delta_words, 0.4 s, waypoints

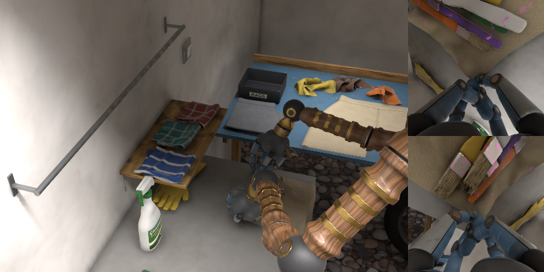R 194 1266 1505, -42 90 -11, -89 -39 23, 0, tips 0 -5 175, -25 0 113, 0 13 179, 14 0 152. L 104 1265 1266, -24 88 41, 83 40 -38, 0, tips 0 5 175, -25 0 113, 0 -11 178, 15 0 152. Base. Camera 2206, -1 59 81, 100 1 0

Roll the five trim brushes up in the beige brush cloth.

R left 15 up 1 away 3 cw 1 tipleft 1t500502499i499500500m500490495r502500498 L left 13 down 1 away 2 tipaway 1 ccw 2 open 1t500498498i499500500m500507496r503500498 B500500500
